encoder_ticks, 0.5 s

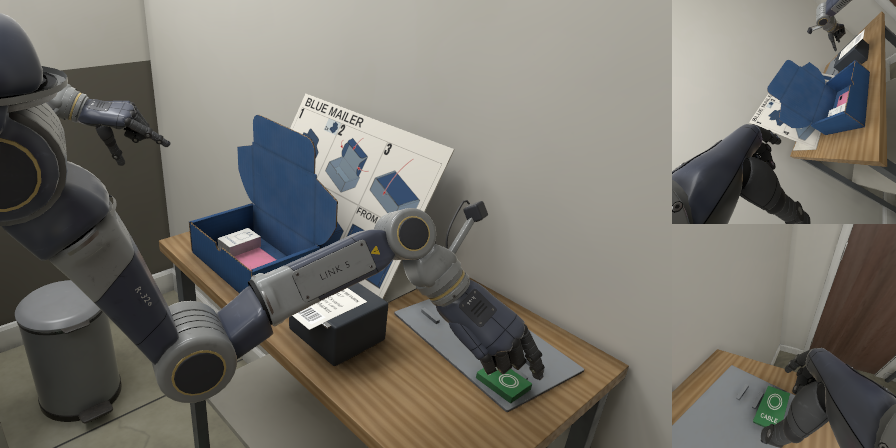R joints 17 33 -2 73 -31 -72 89, 604 -442 871, 49 -2 -87, -5 -100 0, 58, tips 15 -3 124, 15 96 125, 6 44 74, -10 40 66, -21 40 59. L joints 99 28 -57 104 83 -82 -74, 430 356 963, 52 -10 -85, -58 69 -44, 72, tips 15 12 123, 15 -105 124, 6 -43 75, -10 -40 66, -21 -39 60. Torso joints 590. Base. Camera -6 -762 1402, 58 67 -46, 76 -64 4
2239,2418,2024,2875,1695,1229,3060,58,15,-3,124,15,96,125,6,44,74,-10,40,66,-21,40,59,3175,2363,1400,3234,2993,1114,1207,72,15,12,123,15,-105,124,6,-43,75,-10,-40,66,-21,-39,60,590,0,0,2048

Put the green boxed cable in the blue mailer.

2234,2406,2022,2784,1670,1313,3125,58,15,-3,124,15,96,125,6,44,74,-10,40,66,-22,40,59,3175,2363,1400,3234,2993,1114,1207,72,15,12,123,15,-106,124,6,-44,75,-10,-40,66,-21,-39,60,590,0,0,2048
